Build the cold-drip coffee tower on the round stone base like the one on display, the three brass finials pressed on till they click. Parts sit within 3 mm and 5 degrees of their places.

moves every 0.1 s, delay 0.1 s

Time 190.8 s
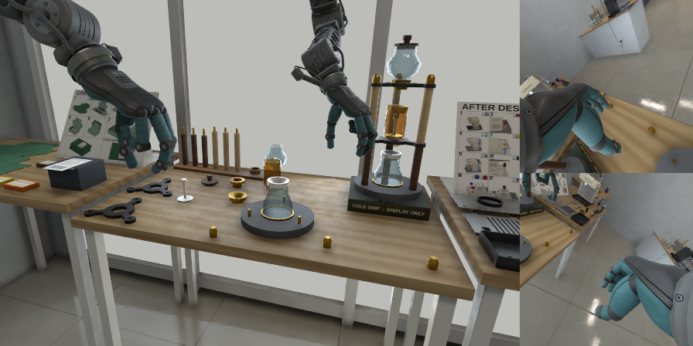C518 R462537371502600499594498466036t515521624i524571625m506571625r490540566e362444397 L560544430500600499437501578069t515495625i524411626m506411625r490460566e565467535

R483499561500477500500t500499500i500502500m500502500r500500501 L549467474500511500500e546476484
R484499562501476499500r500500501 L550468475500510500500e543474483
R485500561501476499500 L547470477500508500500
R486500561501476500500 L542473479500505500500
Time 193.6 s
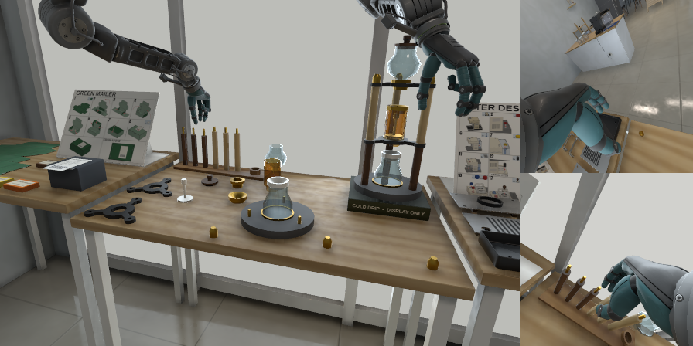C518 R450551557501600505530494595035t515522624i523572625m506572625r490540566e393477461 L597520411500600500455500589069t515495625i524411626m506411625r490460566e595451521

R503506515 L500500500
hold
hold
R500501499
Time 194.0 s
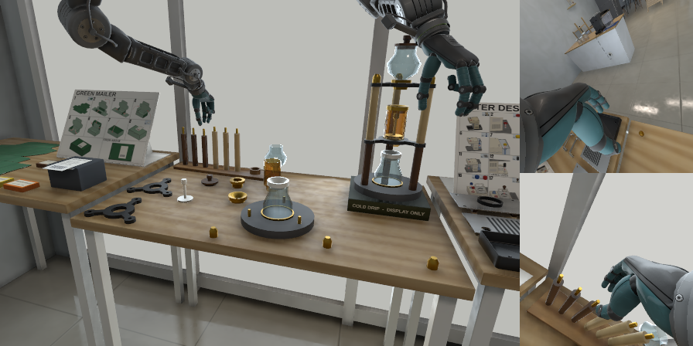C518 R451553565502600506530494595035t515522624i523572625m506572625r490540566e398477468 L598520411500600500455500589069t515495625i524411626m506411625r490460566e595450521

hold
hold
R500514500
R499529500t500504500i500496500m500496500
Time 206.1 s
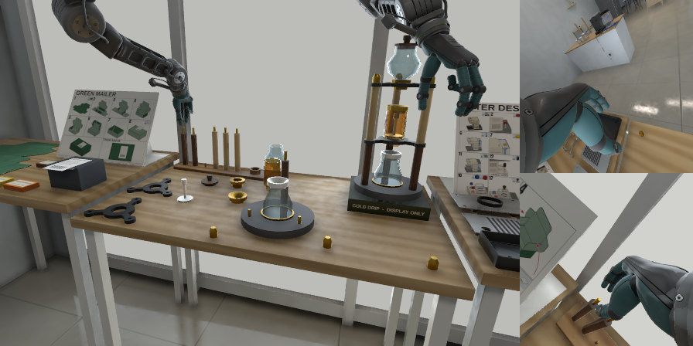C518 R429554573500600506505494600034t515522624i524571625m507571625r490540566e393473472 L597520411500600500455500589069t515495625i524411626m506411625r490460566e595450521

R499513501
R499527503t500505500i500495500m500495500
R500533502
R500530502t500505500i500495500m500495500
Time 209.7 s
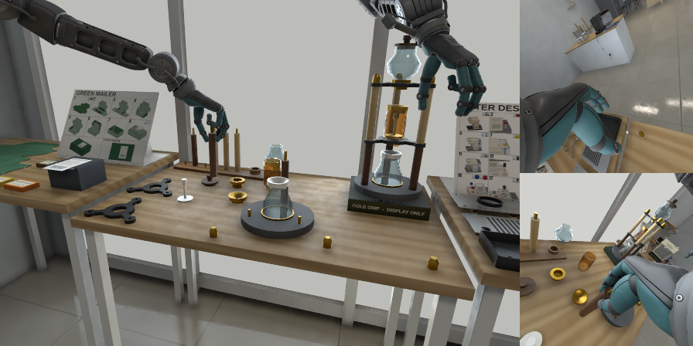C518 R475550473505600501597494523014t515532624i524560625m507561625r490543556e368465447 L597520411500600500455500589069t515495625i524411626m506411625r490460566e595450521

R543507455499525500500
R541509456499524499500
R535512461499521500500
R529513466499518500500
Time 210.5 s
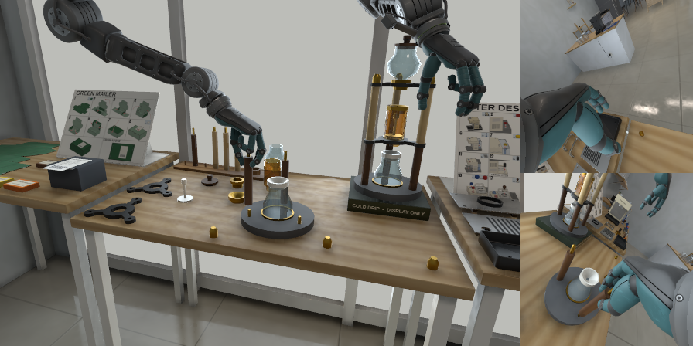C518 R500559445505600498595495470014t515532624i524560625m507561625r490543556e393475467 L597520411500600500455500589069t515495625i524411626m506411625r490460566e595450521

R500500500
hold
hold
R500504501
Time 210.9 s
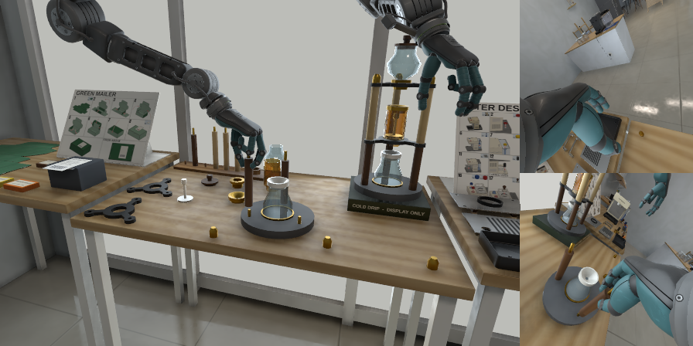C518 R500560445505600498595494469014t515532624i524560625m507561625r490543556e394475469 L597520411500600500455500589069t515495625i524411626m506411625r490460566e595450521

R500508501500500499500
R500507500
R500505499
R500504500
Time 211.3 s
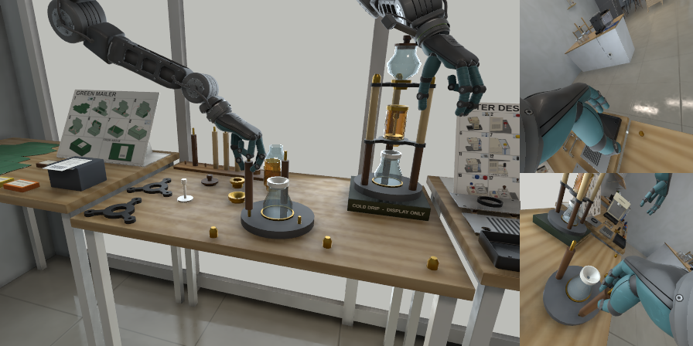C518 R500562445506600498595494469014t515532624i524560625m507561625r490543556e394475468 L597520411500600500455500589069t515495625i524411626m506411625r490460566e595450521

R501504500
R500504500
R500503500
hold
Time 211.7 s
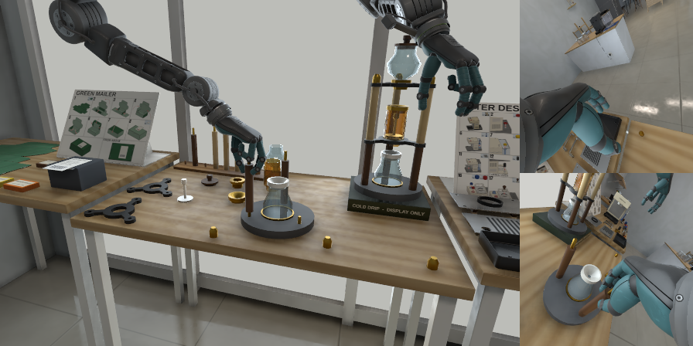C518 R500564445506600498595494469014t515532624i524560625m507561625r490543556e395475468 L598520411500600500455500589069t515495625i524411626m506411625r490460566e595450521

hold
hold
R500502500
R500505501
R501507501
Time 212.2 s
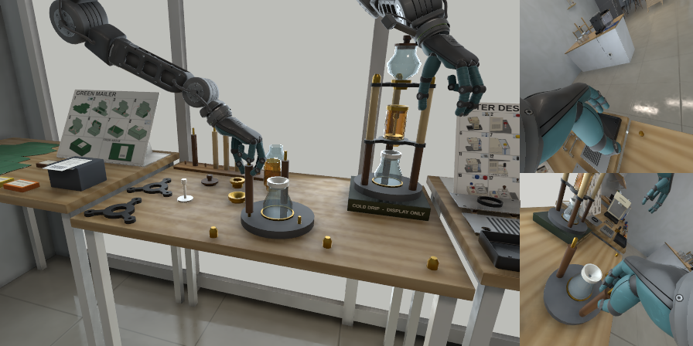C518 R500565445506600498595494469014t515532624i524560625m507561625r490543556e396476468 L597520411500600500455500589069t515495625i524411626m506411625r490460566e595450521

R500508500
R500507500
R500504500t501515496i498493498m499492497
Rt500505499i499498499m500497499
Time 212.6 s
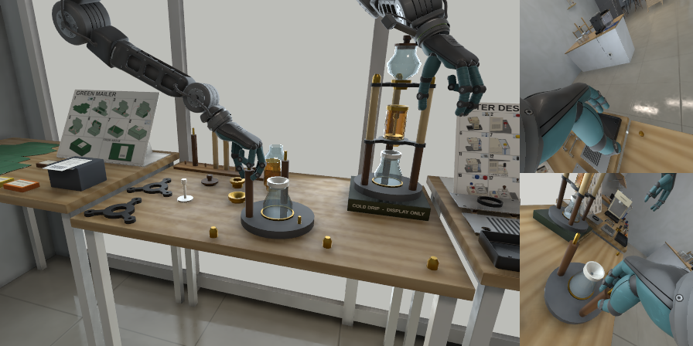C518 R500568445506600498595494469014t515532624i524560625m507561625r490543556e397476468 L597520411500600500455500589069t515495625i524411626m506411625r490460566e595450521

Rt500499500i500501500m500501500
Rt500497500i501503500m500503500
Rt500495500i500505500m500505500
Rt500491500i500510500m500510500r500498504
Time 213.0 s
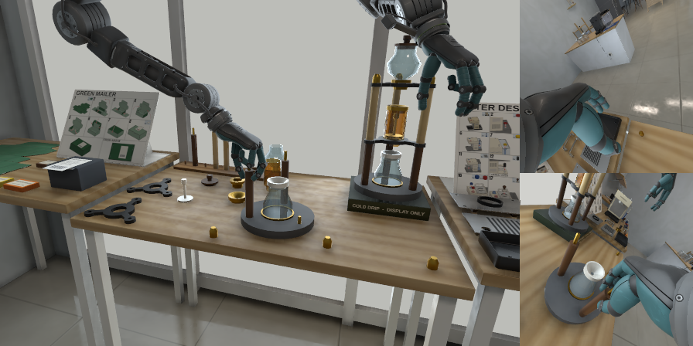C518 R500568445506600498595494469019t515529625i524563625m506564626r490543556e397476468 L597520411500600500455500589069t515495625i524411626m506411625r490460566e595450521

Rt500494500i500508500m500507500r500499505
Rr500499505
Ri500501500r500499506
Rr500499505
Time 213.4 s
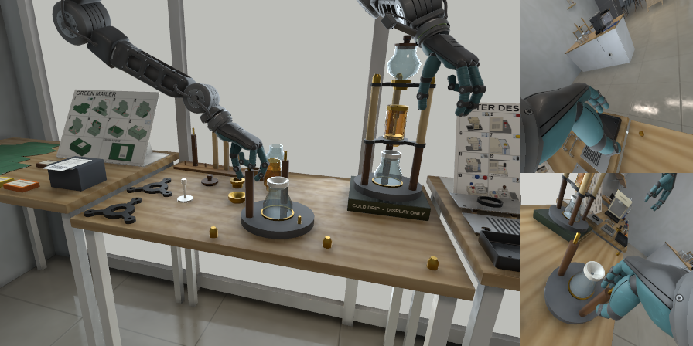C518 R500568445506600498595494469034t515523625i524571625m506571626r490541561e397476468 L597520411500600500455500589069t515495625i524411626m506411625r490460566e595450521

R500499500r500499504
R500493500
R500487500
R499483500500500501500
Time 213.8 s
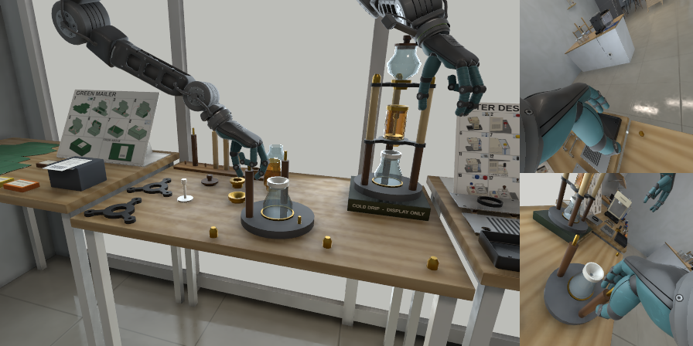C518 R500566445506600498595493469034t515522625i524571625m506571626r490540566e397476468 L597520411500600500455500589069t515495625i524411626m506411625r490460566e595450521

R499482500
R500482500
R500482500
R499481501500498500500
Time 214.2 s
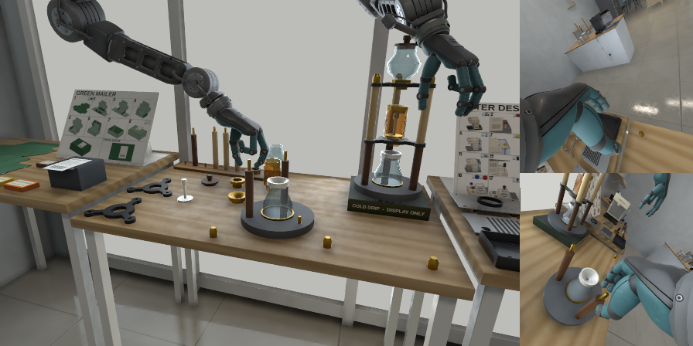C518 R500558445505600498595494469034t515522625i524571625m506571626r490540566e394474469 L597520411500600500455500589069t515495625i524411626m506411625r490460566e595450521

R497481506500496500500
R491483518500492500500
R484487533500488500500
R477490545500484500500
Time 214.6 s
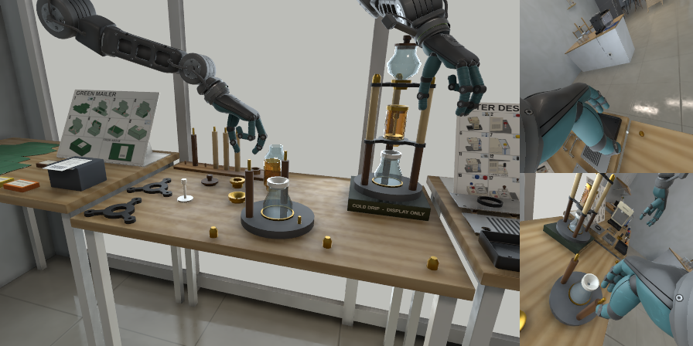C518 R497551451506600498597494477034t515522625i524571625m506571626r490540566e388473468 L598520411500600500455500589069t515495625i524411626m506411625r490460566e595450521

R473492553500482500500
R471495557500480500500
R471497559500479500500
R470498558500478500500
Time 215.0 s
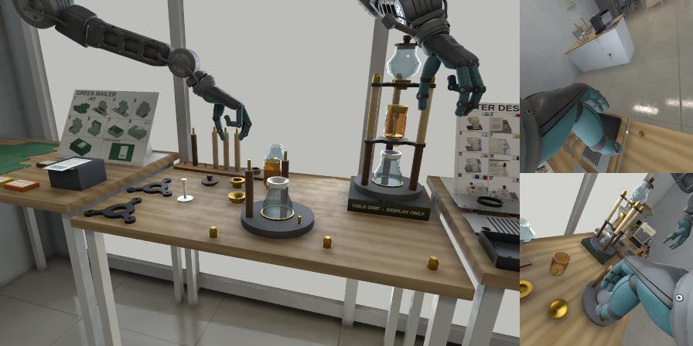C518 R486548474506600499600494505034t515522625i524571625m506571626r490540566e377467466 L597520411500600500455500589069t515495625i524411626m506411625r490460566e595450521

R470498558501478500500
R470499557501478500500
R470499558501478500500
R470500558500477500500
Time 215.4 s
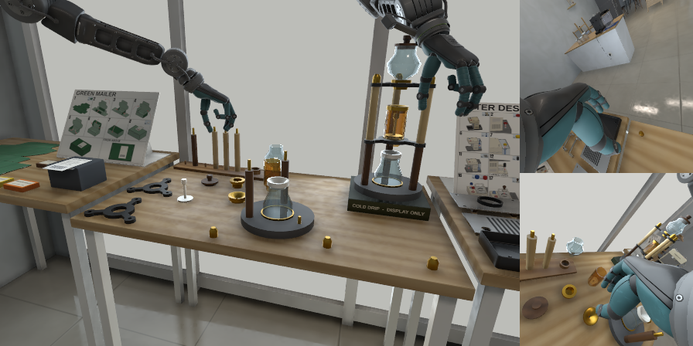C518 R473547499506600501593494537034t515522625i524571625m506571626r490540566e371464461 L597520411500600500455500589069t515495625i524411626m506411625r490460566e595450521

R470501558500477501500
R470502558501478501500
R471503558501478500500
R471504558501478500500
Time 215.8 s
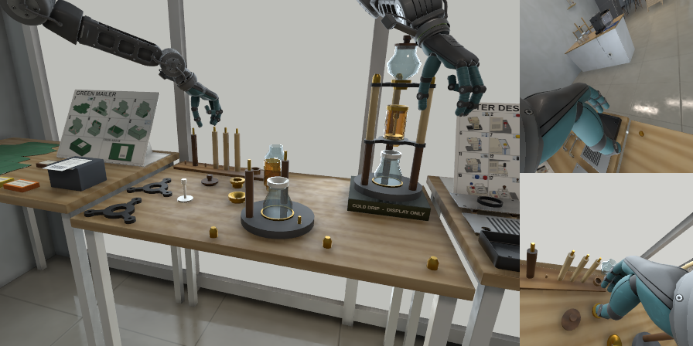C518 R460547524505600503576494565034t515522625i524571625m506571626r490540566e371464460 L597520411500600500455500589069t515495625i524411626m506411625r490460566e595450521

R472505559500478501500
R473507558500479501500
R473508557501480500500
R475509552501482500500
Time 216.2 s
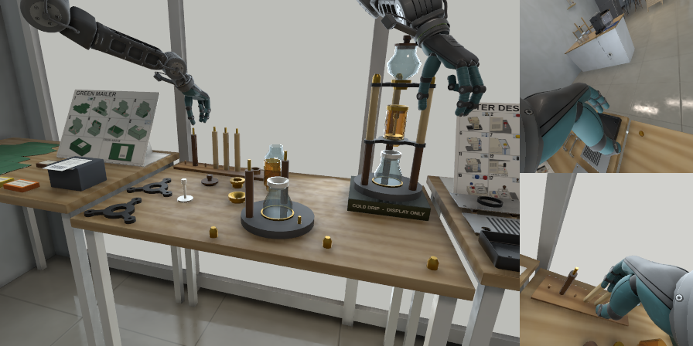C518 R448550549503600504551495586034t515522625i524571625m506571626r490540566e378467465 L597520411500600500455500589069t515495625i524411626m506411625r490460566e595450521

R479510546501485501500
R486509534501489501500
R491508521500492500500
R496505509500496500500
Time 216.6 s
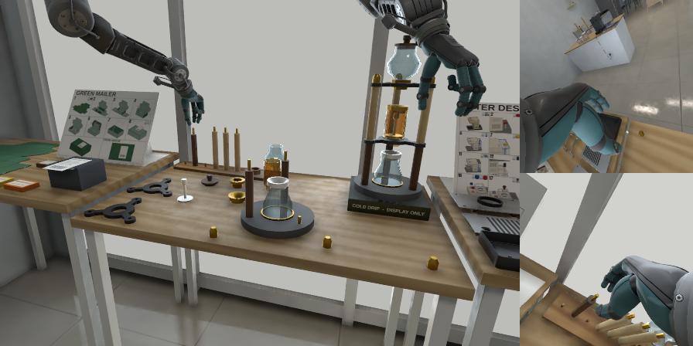C518 R440554567502600505533494594034t515522625i524571625m506571626r490540566e387469473 L598520411500600500455500589069t515495625i524411626m506411625r490460566e595450521

R499501503
hold
hold
R501513501
R501526502t500506500i500495500m500494500
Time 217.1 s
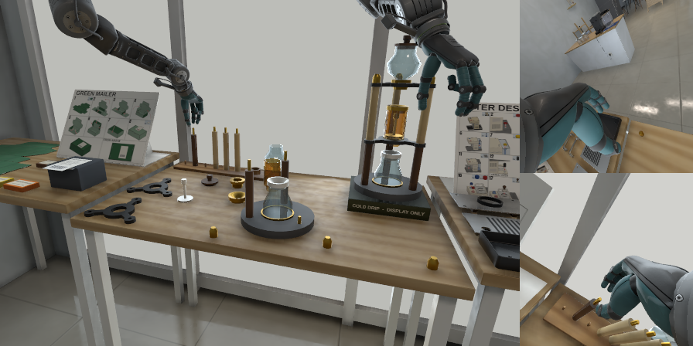C518 R440554568502600505530495595034t515522625i524571625m506571626r490540566e389470474 L597520411500600500455500589069t515495625i524411626m506411625r490460566e595450521

R501532502
R501529502t500505500i500495500m500494500
R501522501t500505500i500495500m500494500
R501514501t500505500i500495500m500494500
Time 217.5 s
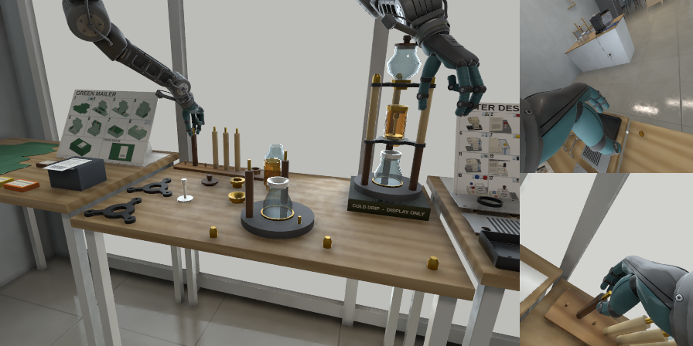C518 R440566569502600505531495595023t515528625i524566625m506566626r490540566e397472477 L597520411500600500455500589069t515495625i524411626m506411625r490460566e595450521

R499507501t500505500i500495500m500494500
Rt500501500i499499500m500499500
Rt500508497i499497499m500497498r500500499
Rt501516494i498493497m499494496r500500497
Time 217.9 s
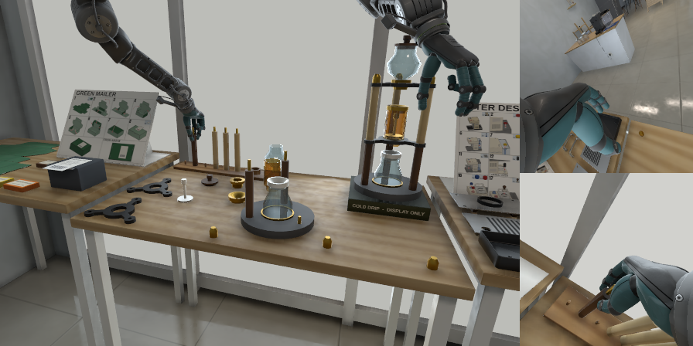C518 R440570570502600505531494595017t515530625i524562626m506560626r490540566e401472478 L597520411500600500455500589069t515495625i524411626m506411625r490460566e595450521

Rt502521493i498490497m499491496
R500499500r500500497
R501494500i499490497r500500497
R501488500t502518494m500491496
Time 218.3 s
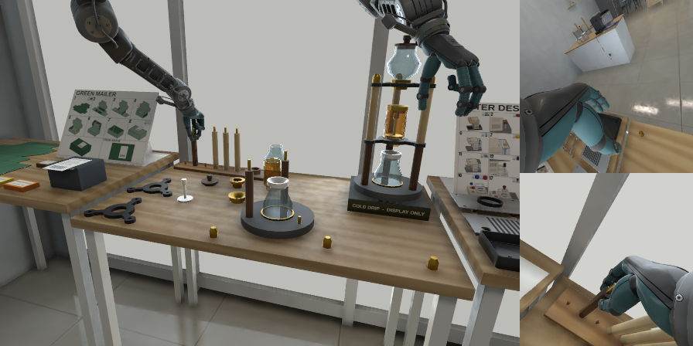C518 R440570569502600505531494595014t515533624i523563626m506560625r490540563e400472478 L597520411500600500455500589069t515495625i524411626m506411625r490460566e595450521

R501485498r500500497
R503485494
R507489482r500501497
R513493470
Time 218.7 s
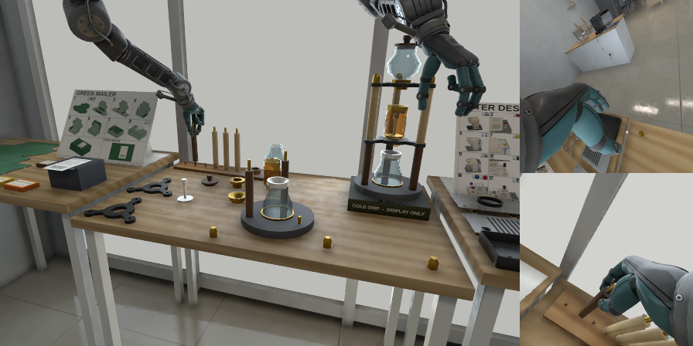C518 R441565568502600505531494595013t515533624i524562625m506560625r490540559e396472475 L597520411500600500455500589069t515495625i524411626m506411625r490460566e595450521

R519494458
R525492451501502500500r500501499
R529491448501507500500
R530490447500512500500
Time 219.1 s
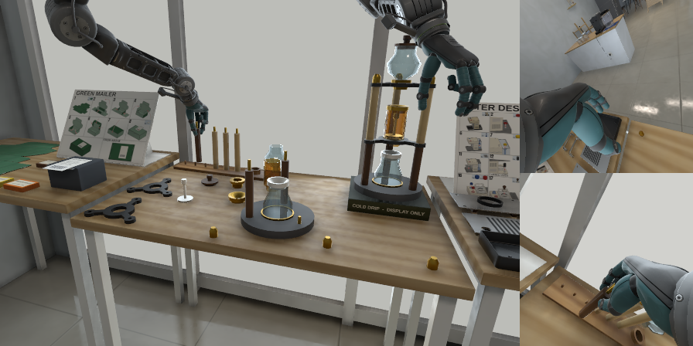C518 R448561552502600506532494595013t515533624i524562625m506560625r490541557e392476462 L598520411500600500455500589069t515495625i524411626m506411625r490460566e595450521

R531488448499515500500t501518494i498489496r500501499
R533488448499516500500
R534487450500516500500
R535486451500516500500
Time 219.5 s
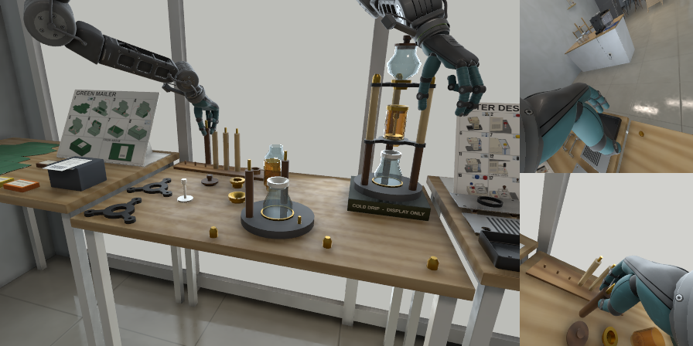C518 R461556529503600505550494586013t515533624i524562625m506560625r490543556e386477452 L597520411500600500455500589069t515495625i524411626m506411625r490460566e595450521

R536485452500517500500
R537484453499518500500
R537484453499518500500
R537483454500518500500
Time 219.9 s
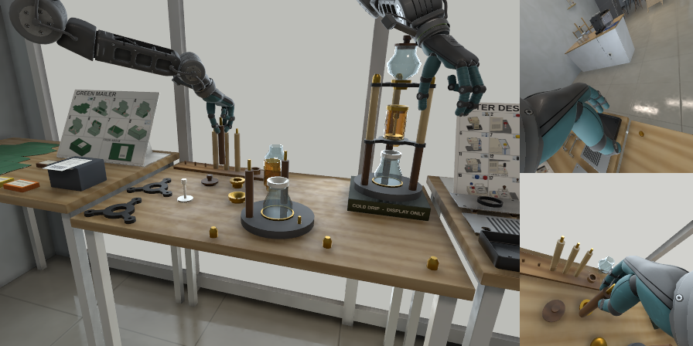C518 R477550508504600505570494571013t515533624i524562625m506560625r490543556e384476448 L597520411500600500455500589069t515495625i524411626m506411625r490460566e595450521

R538483454500518499500
R538483454499518500500
R539483455499519500500
R540484455500519500500
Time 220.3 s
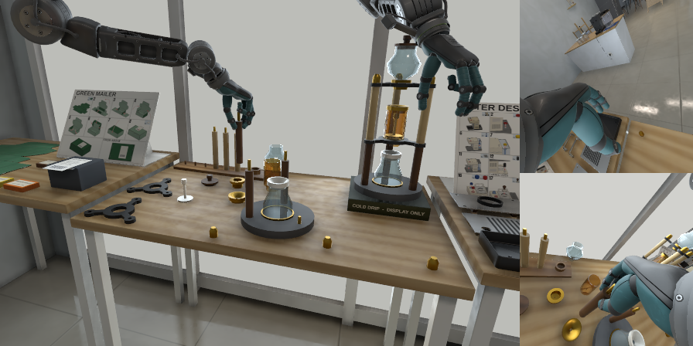C518 R493543488505600503587494550013t515533624i524562625m506560625r490543556e386478448 L597520411500600500455500589069t515495625i524411626m506411625r490460566e595450521

R539485455500519500500
R540486454499519499500
R540489454499519499500
R539493453500518500500
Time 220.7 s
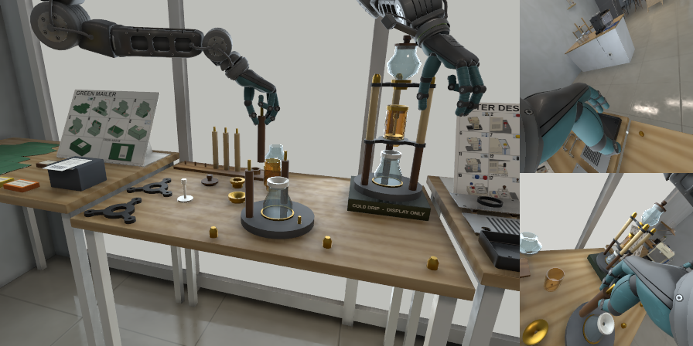C518 R510536468506600502597494523013t515533624i524562625m506560625r490543556e395480452 L597520411500600500455500589069t515495625i524411626m506411625r490460566e595450521

R538499452500518500500
R536509453499519500500
R529524458499519500500
R522537464500517500500
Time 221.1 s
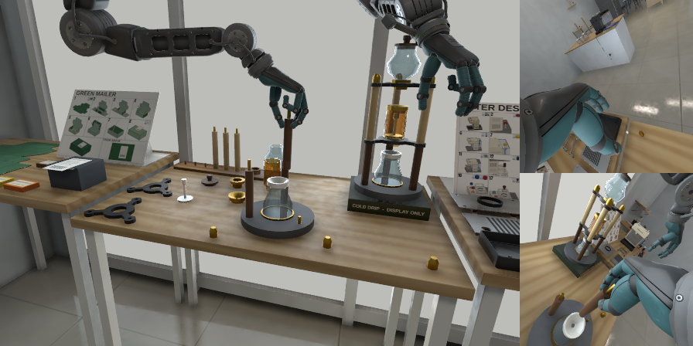C518 R526536447506600500600494496013t515533624i524562625m506560625r490543556e410484455 L597520411500600500455500589069t515495625i524411626m506411625r490460566e595450521

R513544475500514500500
R506544487499512499500e516500504
R501535496499509499500e509501497
R500524499500505500500e505502492
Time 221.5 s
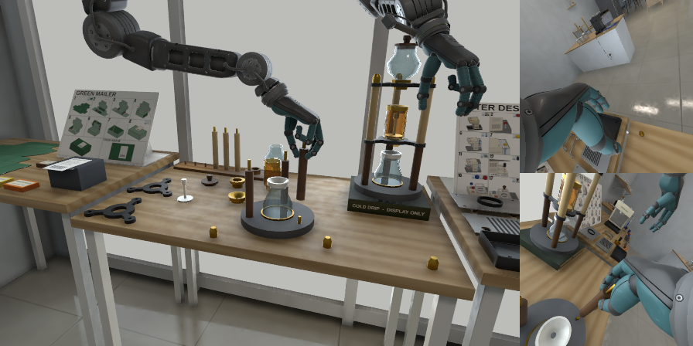C518 R533553436505600499596495474013t515533624i524562625m506560625r490543556e420484457 L598520411500600500455500589069t515495625i524411626m506411625r490460566e595450521

R500512499500502500500e502501494
Rm500492497
hold
hold
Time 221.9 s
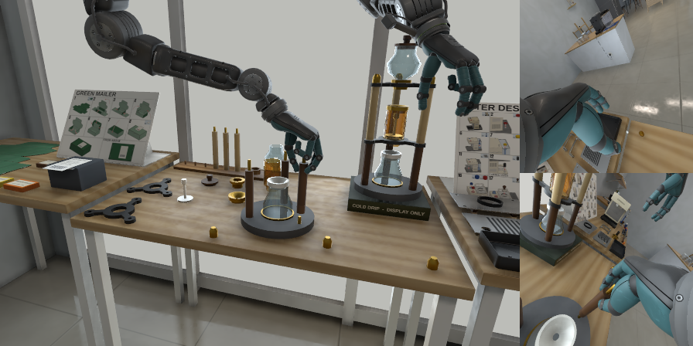C518 R533560435506600499595494469013t515533624i524562625m506560625r490543556e422485454 L598520411500600500455500589069t515495625i524411626m506411625r490460566e595450521

R498502499501500499500
R496504497
R497505497501500499500
R499504499
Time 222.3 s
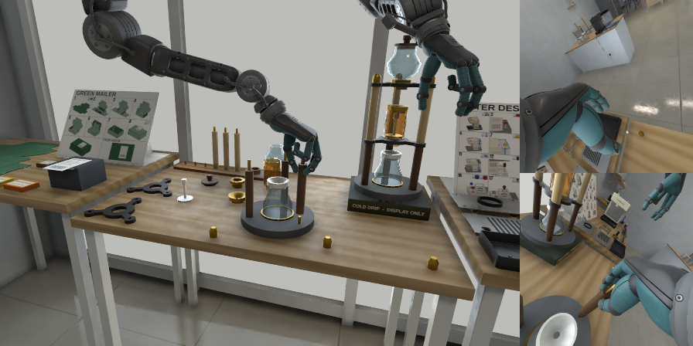C518 R532561435506600499595494469013t515533624i524562625m506560625r490543556e421485454 L597520411500600500455500589069t515495625i524411626m506411625r490460566e595450521

R500503501
hold
hold
hold
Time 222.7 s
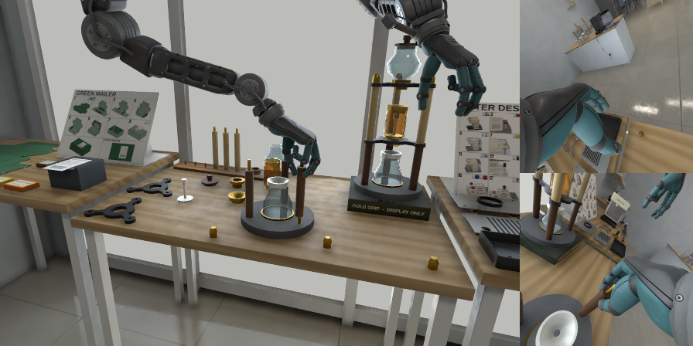C518 R531562435507600500595493469013t515533624i524562625m506560625r490543556e421485453 L597520411500600500455500589069t515495625i524411626m506411625r490460566e595450521

R501500500499500500500
R501501500
R501503500
R500504499
R500504499
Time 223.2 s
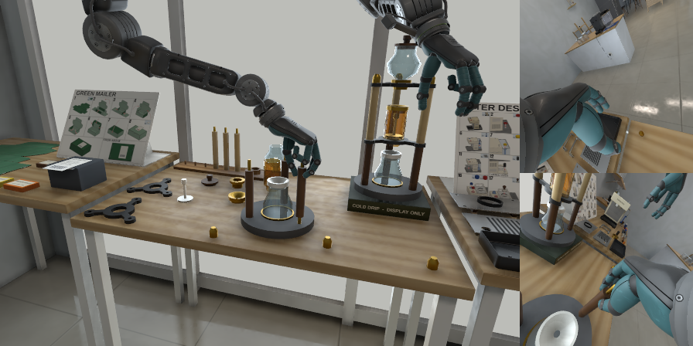C518 R532563435507600499595493469013t515533624i524562625m506560625r490543556e421485454 L597520411500600500455500589069t515495625i524411626m506411625r490460566e595450521

R500503500
R500502500
hold
hold
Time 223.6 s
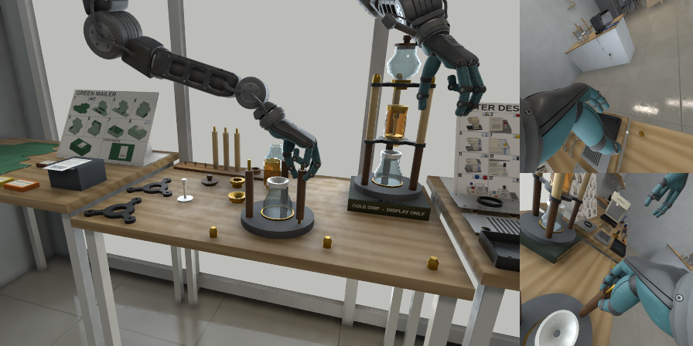C518 R532564435507600499595493469013t515533624i524562625m506560625r490543556e422485453 L597520411500600500455500589069t515495625i524411626m506411625r490460566e595450521

Rt503518493
hold
R499502501
R499505501
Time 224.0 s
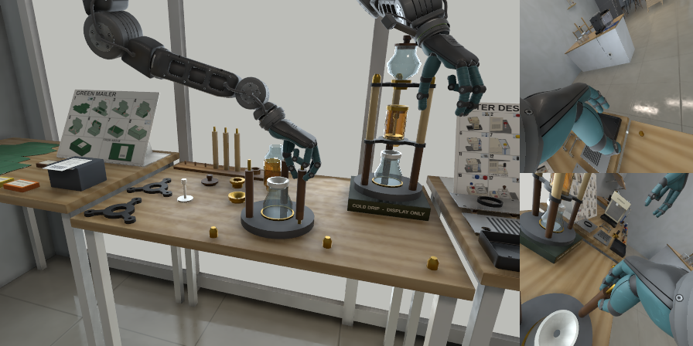C518 R532564434507600499595493469013t515533624i524562625m506559625r490543556e422485453 L597520411500600500455500589069t515495625i524411626m506411625r490460566e595450521

R499507500
R500507500
R500506500
R500504500t501514496i498492497m500495498
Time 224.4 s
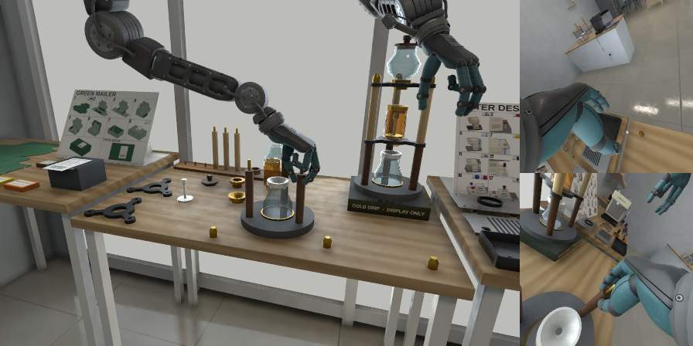C518 R531567435507600499595493469013t516532624i524562625m506559625r490543556e422485453 L597520411500600500455500589069t515495625i524411626m506411625r490460566e595450521

Rt500505499i499497499m500498499
Rt500499500i500501500m500501500
Rt500497500i500503500m500503500
Rt500496500i500505500m500505500
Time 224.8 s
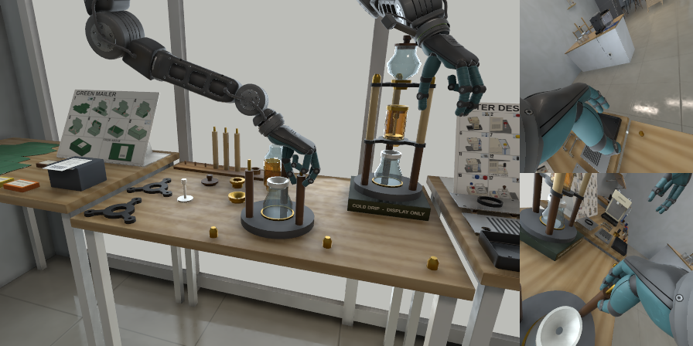C518 R532568435507600499595493469017t515531624i524563625m506561625r490543556e423485453 L597520411500600500455500589069t515495625i524411626m506411625r490460566e595450521

Rt500491500i500509500m500512500r500498504
Rt500494500i500506500m500509500r500497506
Ri500503500m500505500r500498508
R500499500
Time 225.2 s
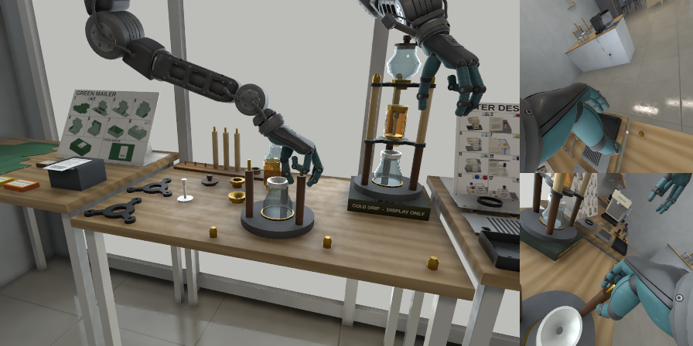C518 R531568435507600499595493469033t515523624i524571625m506571625r490540561e423485453 L597520411500600500455500589069t515495625i524411626m506411625r490460566e595450521

R500493500r500500504
R500487501
R500483500500500499500
R500483500
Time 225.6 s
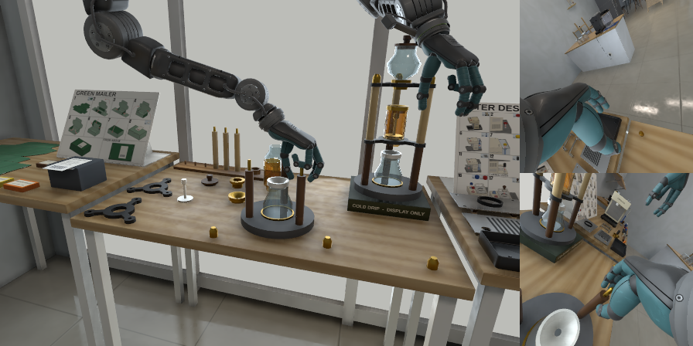C518 R532564435507600499595493469034t515523624i524571625m506571625r490540566e422485453 L597520411500600500455500589069t515495625i524411626m506411625r490460566e595450521

R500482500
R500481500t500493500i500506500m500506500
R498482501t500481500i500518500m500518500
R494483504t500471500i500529500m500529500
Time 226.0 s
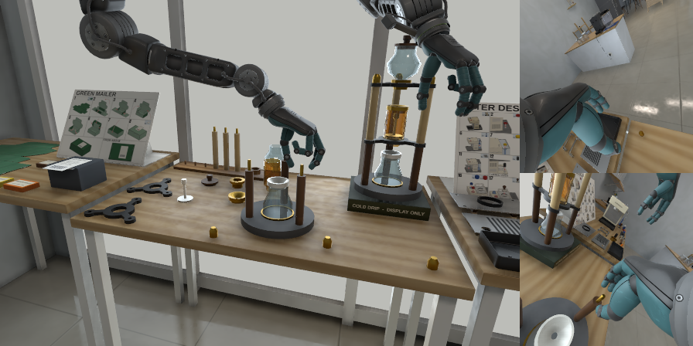C518 R532556435508600499595492469041t515519624i524575625m506575625r490540566e419485454 L598520411500600500455500589069t515495625i524411626m506411625r490460566e595450521

R484484513t500475500i500524500m500525500
R473486522t500485499
R460491529i500504499
R451495532
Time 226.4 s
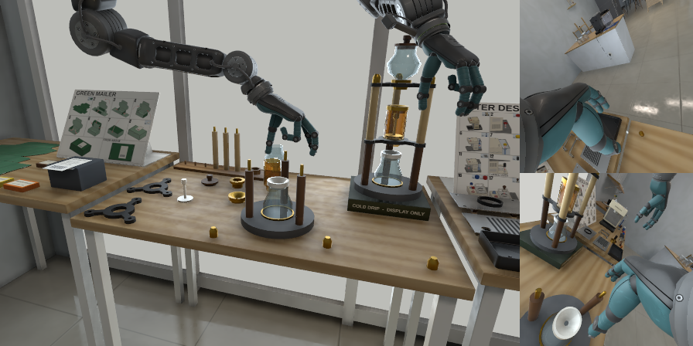C518 R523549442508600499595492469096t515491624i524603625m506603626r490540566e411483459 L598520411500600500455500589069t515495625i524411626m506411625r490460566e595450521

R445501532
R443506530e452474518
R442510527i500503499e456472515
R442513524e460469516
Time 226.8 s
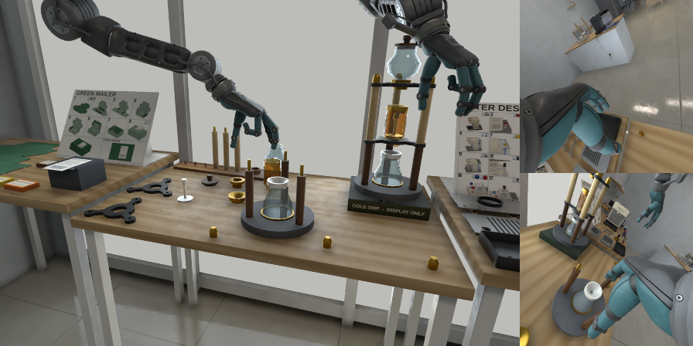C518 R500550455508600499595492469096t515490624i524600626m506603626r490540566e391473469 L597520411500600500455500589069t515495625i524411626m506411625r490460566e595450521

R441516522e466468517
R440518519499499501500e471468514
R440520516499493501500
R441521514500487501500
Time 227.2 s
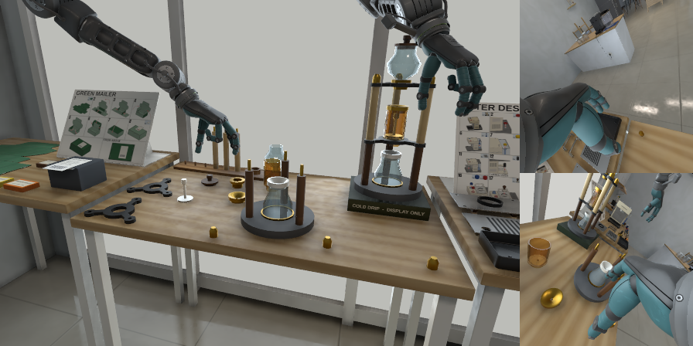C518 R474557465508600499595492471096t515490624i524600626m506603626r490540566e375460475 L597520411500600500455500589069t515495625i524411626m506411625r490460566e595450521

R440522509500482502500
R440522507500480502500
R440522503500479501500
R440522501500478501500
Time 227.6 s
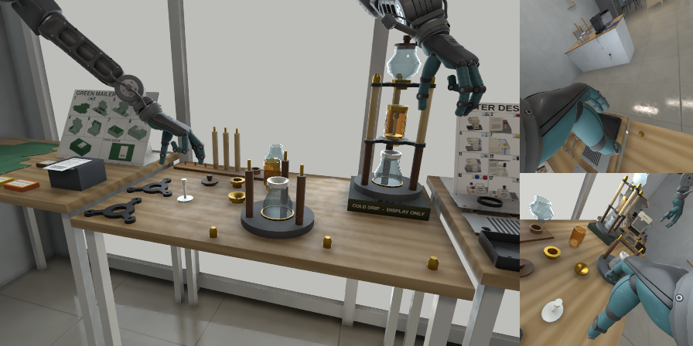C518 R448566469506600501600494497096t515490624i524600626m506603626r490540566e362454463 L597520411500600500455500589069t515495625i524411626m506411625r490460566e595450521

R439523498499476502500
R440523494499476502500
R442525490500476502500
R446528487500477502500
